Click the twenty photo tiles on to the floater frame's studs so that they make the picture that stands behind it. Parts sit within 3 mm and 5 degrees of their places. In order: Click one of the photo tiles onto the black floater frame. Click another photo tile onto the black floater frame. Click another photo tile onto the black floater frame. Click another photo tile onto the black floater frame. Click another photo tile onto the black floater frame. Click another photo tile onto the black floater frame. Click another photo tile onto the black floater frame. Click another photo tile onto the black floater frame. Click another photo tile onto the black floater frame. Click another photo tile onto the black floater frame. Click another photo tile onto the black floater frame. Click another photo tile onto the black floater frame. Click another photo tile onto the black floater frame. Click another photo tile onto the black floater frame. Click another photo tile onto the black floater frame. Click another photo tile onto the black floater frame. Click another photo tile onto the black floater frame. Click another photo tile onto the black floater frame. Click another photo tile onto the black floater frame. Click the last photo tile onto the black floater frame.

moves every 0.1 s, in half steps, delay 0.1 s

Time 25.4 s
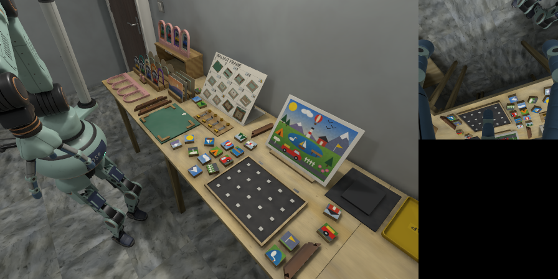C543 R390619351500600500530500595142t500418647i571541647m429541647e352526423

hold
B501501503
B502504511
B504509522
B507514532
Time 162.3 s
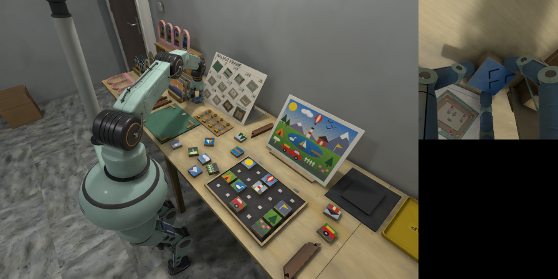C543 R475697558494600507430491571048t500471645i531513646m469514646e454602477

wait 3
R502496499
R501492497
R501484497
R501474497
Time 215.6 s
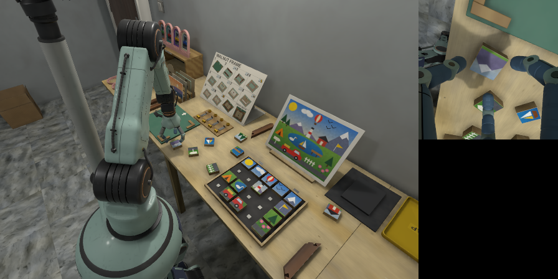C543 R449687455500600500588500548066t500459647i536520646m465520646e452552406

R500500500
hold
R500502500
R502514499
R502528499
R502532499
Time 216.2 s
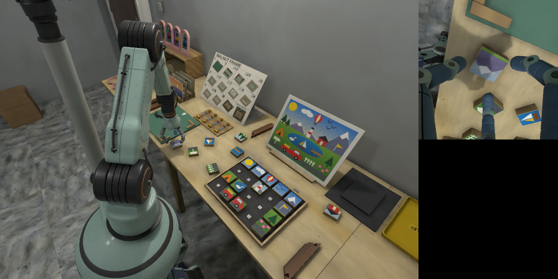C543 R449689455500600500588500548066t500459647i536520646m465520646e452553407

R502526499
R500518500500502500500
R500510500
R500506500500500500500
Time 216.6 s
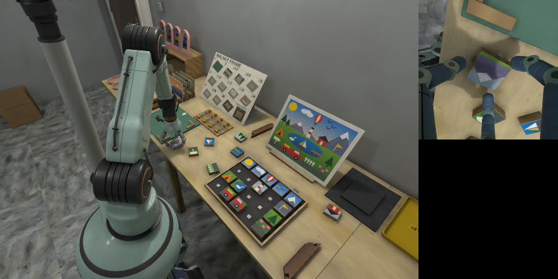C543 R449694455500600500588500547066t500459647i536520646m465520646e453557410

hold
hold
Rt500506499i495497500m505497500
Rt500512499i490494500m510494500
Rt500512500i490494500m510494500
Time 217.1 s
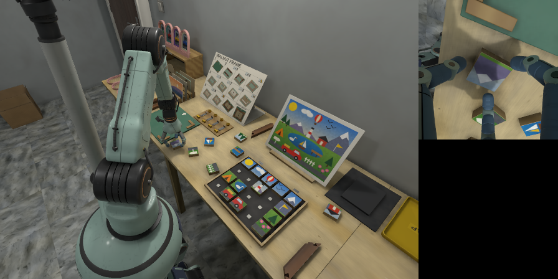C543 R449694455500600500588500548064t500460647i535520646m465520646e453557411

Rt500504500i496498500m503498500
Rt500503500i495497499m505497499
Rt500505498i491495497m509496497
Rt500507497i489494496m511494496
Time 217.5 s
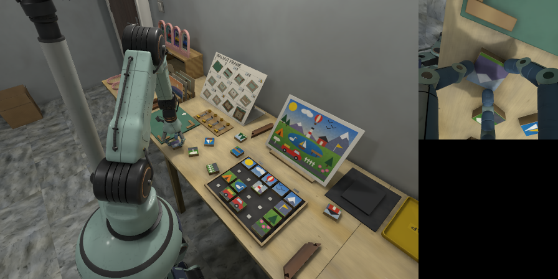C543 R449694455500600500588500548046t500471646i528515647m472515646e453557411

hold
Rt500503499m511496496
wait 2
R500498500
hold
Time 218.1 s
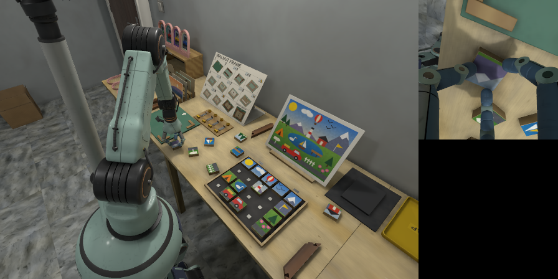C543 R449694455500600500588500548043t500474645i528513646m472513646e453557411

R500498500
R500496500
R500490500
R500482500
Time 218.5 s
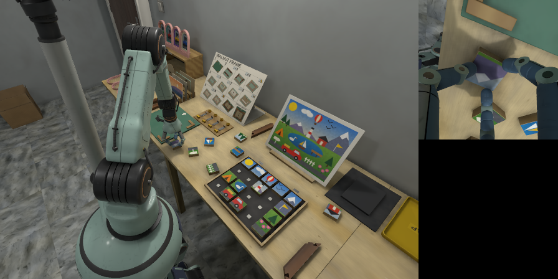C543 R449694455500600500588500548043t500474645i528513646m472513646e453557410

R500472500
R500466500
R500472500
R500482500
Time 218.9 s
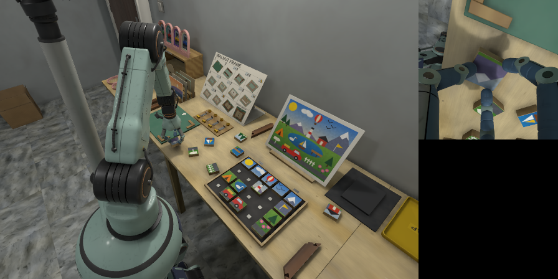C543 R449688455500600500588500548043t500474645i528513646m472513646e452553407

R500490500
R500494500
hold
hold
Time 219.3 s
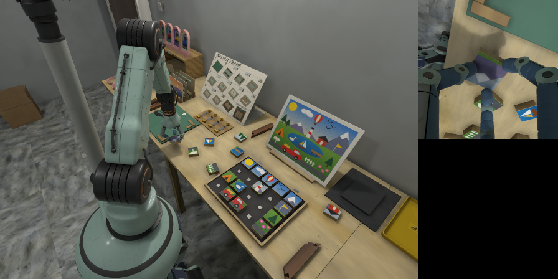C543 R450685455500600500588500548043t500474645i528513646m472513646e452551406

hold
R518498488500490500500
R541494474500478500500
R563490460500466500500
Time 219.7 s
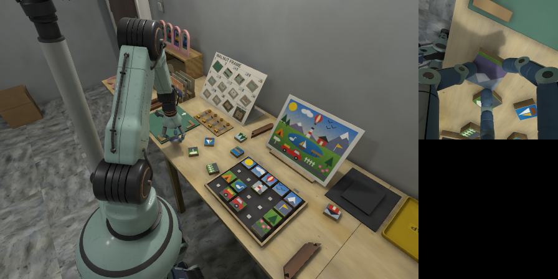C543 R452685453500600500585500552043t500474645i528513646m472513646e453551405

R578488447500454500500
R594488439499446498500
R606490430499442498500
R611492428499438498500
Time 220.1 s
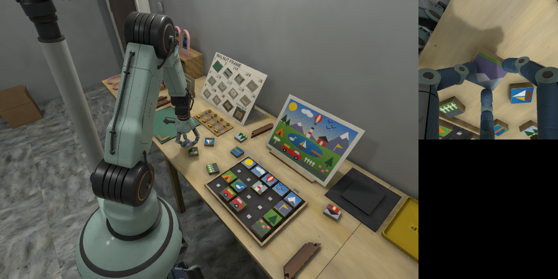C543 R470683441500600500562500579043t500474645i528513646m472513646e462546398

R609496428499438498500
R609498428499436498500
R608500427499438498500
R609502428499438498500
